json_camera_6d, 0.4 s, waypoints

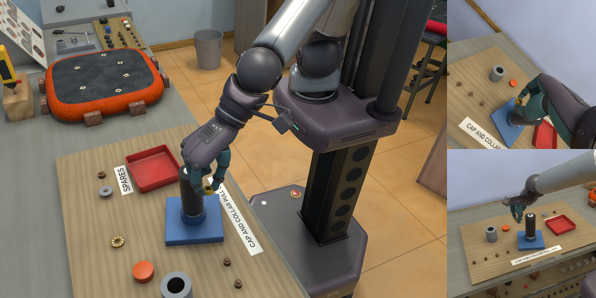R -29 73 697, -2 77 64, -83 35 -44, 4, tips 16 33 124, 16 60 125, 6 45 63, -10 43 56, -22 41 51. Camera 1478, 0 -76 -65
{"arm": {"position": [-0.029, 0.073, 0.697], "rotation": [0.560, 0.541, -0.628, -0.828, 0.348, -0.439], "gripper": 0.004, "thumb": [0.016, 0.033, 0.124], "index": [0.016, 0.060, 0.125], "middle": [0.006, 0.045, 0.063], "ring": [-0.010, 0.043, 0.056], "little": [-0.022, 0.041, 0.051]}}

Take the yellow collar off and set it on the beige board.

{"arm": {"position": [0.003, 0.163, 0.714], "rotation": [0.621, 0.510, -0.596, -0.784, 0.386, -0.487], "gripper": 0.000, "thumb": [0.017, 0.045, 0.120], "index": [0.018, 0.049, 0.121], "middle": [0.006, 0.044, 0.063], "ring": [-0.010, 0.043, 0.056], "little": [-0.021, 0.041, 0.051]}}
